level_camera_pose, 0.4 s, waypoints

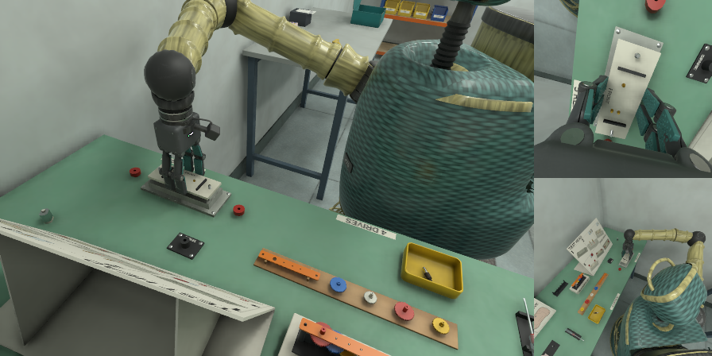R -160 455 537, 0 100 0, -41 -1 -91, 57. Camera 1329, 4 64 76, 100 -6 0
R460614384500600500459499409057

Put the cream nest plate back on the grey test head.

R460614384500600500459500409072
